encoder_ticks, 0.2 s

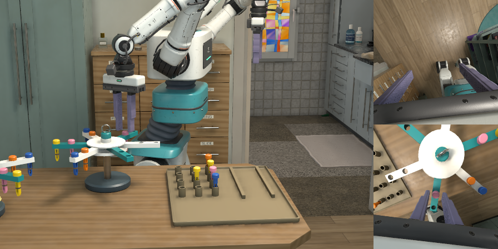R joints 151 19 61 135 45 53 -48, -38 -484 158, 0 -1 -100, -96 29 0, 33. L joints 139 48 -101 117 130 -98 69, 320 190 292, 0 0 -100, 0 -100 0, 128. Torso joints 356. Base. Camera 495 -2138 620, -19 95 -25, 98 20 0
3768,2267,2746,3585,2562,2647,1506,33,3628,2597,894,3382,3529,930,2829,128,356,0,0,2048

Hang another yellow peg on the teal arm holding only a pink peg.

3718,2233,2750,3565,2549,2718,1576,33,3627,2596,894,3381,3529,930,2829,128,356,0,0,2048
